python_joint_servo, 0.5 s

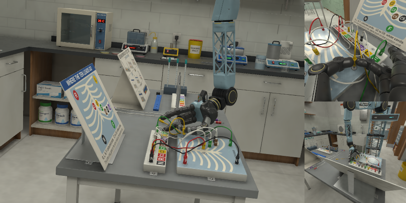R joints 48 90 -5 97 -83 -72 82, 556 -230 855, 72 56 -40, 62 -79 2, 2, tips 0 -15 158, 30 95 176, 0 10 161, -30 95 176. Torso joints 831. Camera 909 1137 1298, -15 -96 -24, -99 13 9
arm.servo_j([0.832, 1.573, -0.081, 1.694, -1.450, -1.251, 1.428])
arm.gripper.move(0.002)
arm.move_thumb(0.000, -0.015, 0.158)
arm.move_index(0.030, 0.095, 0.176)
arm.move_middle(0.000, 0.010, 0.161)
arm.move_ring(-0.030, 0.095, 0.176)
torso.move(0.831)

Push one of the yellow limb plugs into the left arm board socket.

arm.servo_j([0.839, 1.575, -0.092, 1.693, -1.456, -1.254, 1.427])
arm.gripper.move(0.000)
arm.move_thumb(0.000, 0.002, 0.146)
arm.move_middle(0.000, -0.018, 0.140)
